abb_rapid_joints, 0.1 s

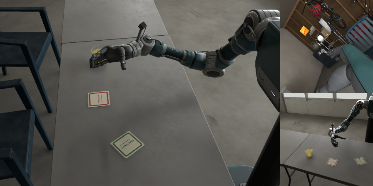R joints 6 31 14 99 -75 43 -161, 572 -250 244, 34 94 1, 93 -33 14, 96, tips 15 -12 123, 21 106 124, 4 106 125, -13 107 122, -28 104 102. Torso joints 622. Camera 590 599 871, -12 -73 -68, -99 16 0
MoveAbsJ [5.8,31.2,14.2,99.2,-75.3,43.0,-160.6], vmax, fine, tool0;
g_MoveTo 96.0;
Set_thumb [14.9,-12.0,123.1];
Set_index [21.1,105.6,124.2];
Set_middle [3.9,106.3,125.3];
Set_ring [-12.6,106.7,121.6];
Set_little [-28.1,104.3,102.2];
Set_torso [622.4];

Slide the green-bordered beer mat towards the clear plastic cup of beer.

MoveAbsJ [5.6,31.6,13.8,99.5,-75.9,43.1,-160.6], vmax, fine, tool0;
Set_thumb [14.9,-10.0,123.6];
Set_index [21.1,103.6,124.8];
Set_middle [3.9,104.3,125.3];
Set_ring [-12.6,104.7,121.6];
Set_little [-28.1,102.8,103.2];
